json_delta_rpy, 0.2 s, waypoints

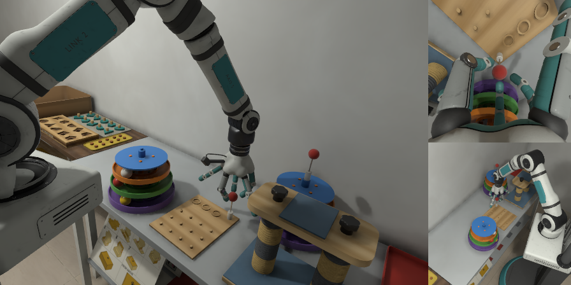R 501 -300 108, 0 0 -100, 92 -40 0, 44, tips 0 -30 147, 113 -37 129, 18 24 146, -18 24 146, -113 -37 129. Base. Camera -172 -459 583, 86 31 -40, 37 -92 9

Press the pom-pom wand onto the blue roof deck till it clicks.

{"arm": {"position": {"x": -0.1, "y": 0.4, "z": -36.0}, "rotation": {"roll": -0.1, "pitch": -0.1, "yaw": 0.0}, "thumb": {"thumb_x": 0.0, "thumb_y": -0.1, "thumb_z": 0.0}, "index": {"index_x": -0.5, "index_y": 0.8, "index_z": -0.1}, "middle": {"middle_x": 0.2, "middle_y": 0.0, "middle_z": 0.0}, "ring": {"ring_x": 0.6, "ring_y": 0.1, "ring_z": 0.5}, "little": {"little_x": 0.1, "little_y": -0.1, "little_z": 0.1}}}
